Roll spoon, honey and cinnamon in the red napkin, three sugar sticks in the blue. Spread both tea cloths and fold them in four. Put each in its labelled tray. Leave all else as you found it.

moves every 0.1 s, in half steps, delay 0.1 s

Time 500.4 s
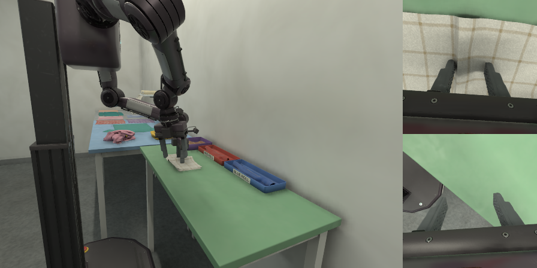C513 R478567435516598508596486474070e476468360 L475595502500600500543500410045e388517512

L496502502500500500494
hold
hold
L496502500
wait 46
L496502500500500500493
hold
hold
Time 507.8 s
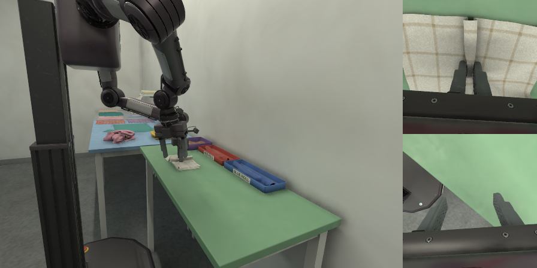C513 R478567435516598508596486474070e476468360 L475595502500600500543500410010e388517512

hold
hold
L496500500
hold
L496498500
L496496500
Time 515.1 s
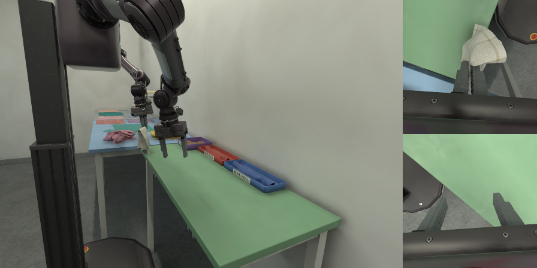C513 R478567435516598507596486474070e476468360 L418562540512599506421513441004e360454583

L462508508504524502500
L466512502502520502500
L470518498500510504500
L472528496498504506500
L474538494498504504500
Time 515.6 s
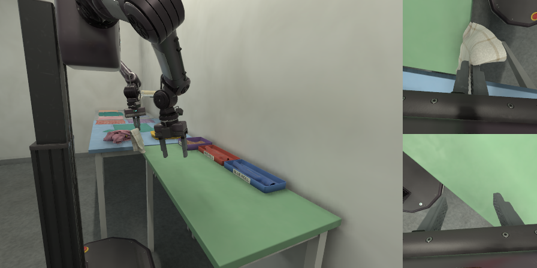C513 R478567435516598507596486474070e476468360 L408566541511599505412512455004e355453582

L476544496498504504500
L482546496498502506500
L490542496498502506500
L496538500498502506500
L504536502498500506500
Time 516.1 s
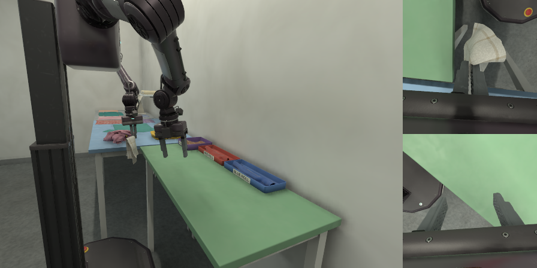C513 R478567435516598507596486474070e476468360 L404578540505600503410506457004e361459583

L510536504496500504500e538524500
L514532506496500504500
L516528508498500506500
L520524508498500506500
L530518512498500506500
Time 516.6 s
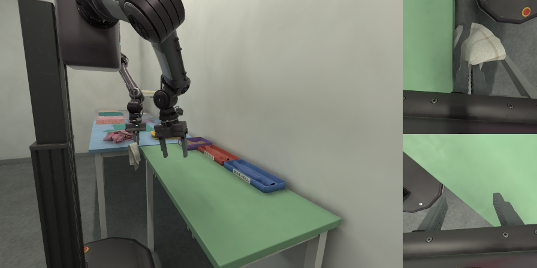C513 R478567435516598507596486474070e476468360 L407588542500600500410500457004e370465582

L538514516498500506500
L544510520498500506500
L546506522498500506500
L546504522498500504500
L548502522498500504490
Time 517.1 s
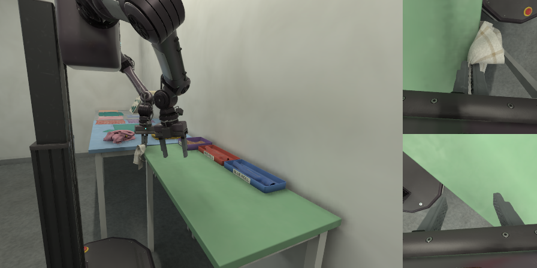C513 R478567435516598507596486474070e476468360 L419591548494600497410494457004e380469581

L546500522498500504500
L548500522498500502500
L546500522498500502500
L544500520500500504500e542504492
L542500520e544504490
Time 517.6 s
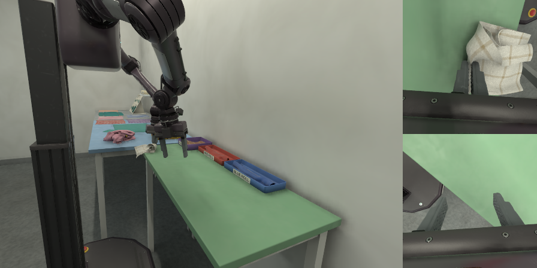C513 R478567435516598507596486474070e476468360 L432591554491599495410490457004e390471580

L542498520
L542498520
L540500518
L538498518
L538498518
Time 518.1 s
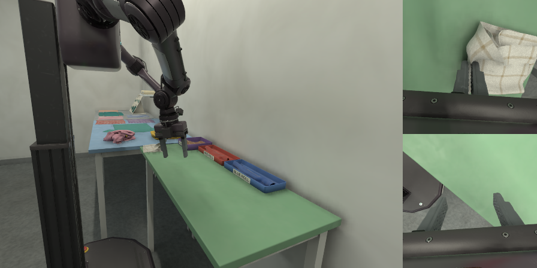C513 R478567435516598507596486474070e476468359 L444591559490599495410489457004e398472577

L538498516
L528496512
L510498506
hold
hold
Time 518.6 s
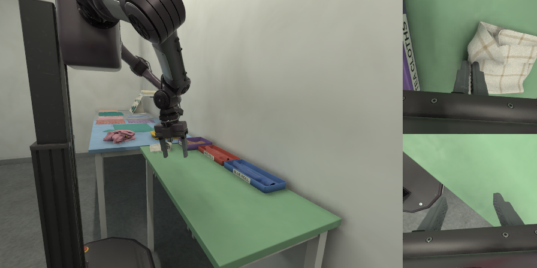C513 R478567435516598507596486474070e476468359 L451591563490599495410489457004e402473575

hold
hold
hold
hold
L498484500500500498500
L498468500
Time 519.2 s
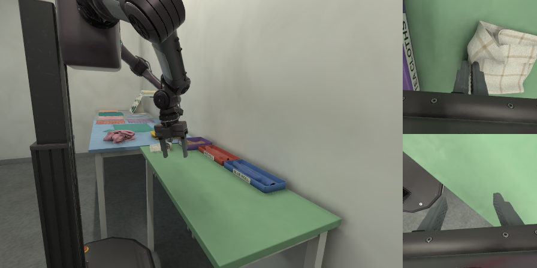C513 R478567435516598507596486474070e476468359 L451590563491599496410490457004e401472576

L498460500502500496500
L498458498
L496458498500500498500
L496456498500500498500
L494452496502500496500
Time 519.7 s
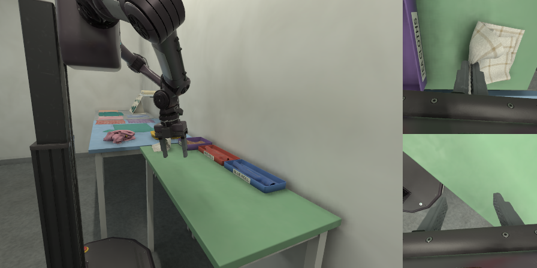C513 R478567435516598507596486474070e476468359 L451579563494600497410493457004e396467580

L490450492502500496500e478472514
L486446490502500494500e476470514
L482446488502500494500
L478452486502500496500
L478458484502500496500
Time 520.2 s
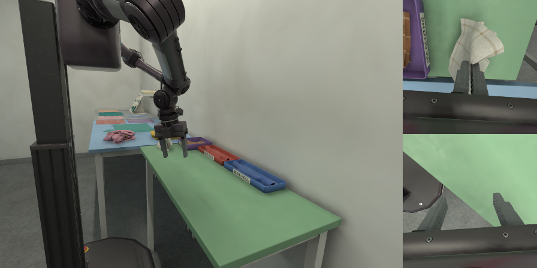C513 R478567435516598507596486474070e476468359 L447565560499600499410498457004e387459584

L476468482502500496500
L472476482502500496500
L468480480502500496500
L464482476502500496500
L460486474502500496500
